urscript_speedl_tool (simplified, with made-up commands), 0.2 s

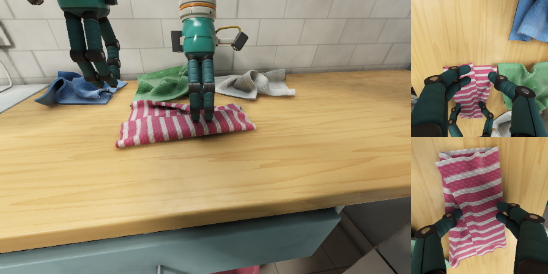R -9 151 312, 2 97 -24, 7 -24 -97, 62, tips 0 -41 146, 12 39 147, -12 38 147. L -174 89 325, 1 100 0, -8 0 100, 31, tips 0 24 145, 12 -24 146, -12 -23 146. Base. Head -11 35. Camera 1059, 0 57 82, 100 0 0

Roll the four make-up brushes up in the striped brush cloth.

right: speedl(in_tool([-0.002, 0.016, 0.005, 0.13, -0.01, -0.01]), a=5)
right: rq_move(58)
right: set_thumb([0.000, -0.043, -0.006])
right: set_index([0.000, 0.016, 0.002])
right: set_middle([0.000, 0.018, 0.000])
left: speedl(in_tool([0.000, 0.000, 0.000, 0.00, 0.00, 0.00]), a=5)
left: rq_move(194)
left: set_thumb([0.000, 0.000, 0.000])
left: set_index([0.000, 0.000, 0.000])
left: set_middle([0.000, 0.000, 0.000])
set_base([0.000, 0.000, 0.00])
set_head([0.00, 0.00])
